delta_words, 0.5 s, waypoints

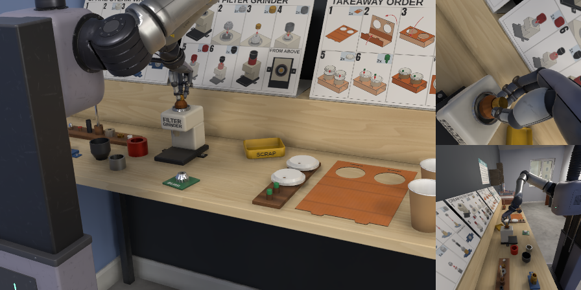R -126 427 1561, 0 100 -1, 37 1 93, 11, tips 13 25 104, 20 50 105, 5 48 105, -9 36 47. Base. Camera 603, -2 35 94, 100 5 0

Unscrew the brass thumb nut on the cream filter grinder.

R up 1 near 1 tipaway 1 ccw 22 open 10t499494500i500505500m500506500r500500500 B500500500
